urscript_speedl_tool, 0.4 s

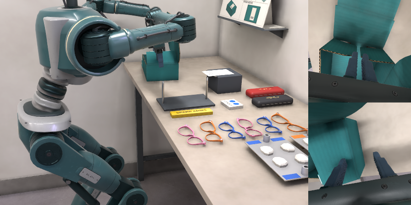R 21 382 1510, 10 96 25, 14 24 -96, 59. L 11 407 1752, 2 100 0, 99 -2 12, 11. Base. Camera 484, 0 36 93, 100 1 0

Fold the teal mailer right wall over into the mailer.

speedl(in_tool([-0.001, -0.070, 0.081, -0.26, 0.04, 0.00]), a=5) # right
rq_move(115) # right
speedl(in_tool([0.000, 0.000, 0.000, 0.00, 0.00, 0.00]), a=5) # left
rq_move(223) # left
set_base([0.000, 0.000, 0.000])
